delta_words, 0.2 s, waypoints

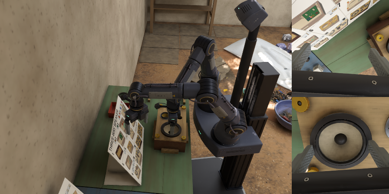R 153 1082 1114, 0 100 0, 2 0 100, 101. L -39 946 971, 0 100 0, 71 0 70, 108. Base. Camera 1209, 0 61 79, 100 -1 0

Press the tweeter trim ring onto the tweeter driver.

R up 1 tipaway 0 L right 0 tipaway 0 B500500500
